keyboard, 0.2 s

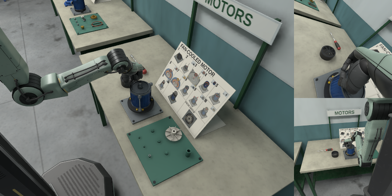R -83 695 769, -1 100 0, 42 1 91, 0, tips 22 44 129, 25 67 131, 8 52 86, -13 49 76. Base. Camera 835, 0 72 69, 100 0 0

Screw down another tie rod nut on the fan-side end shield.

> a1 s1 e14 index 0 -1 0 middle 0 0 -4 ring 0 0 -2
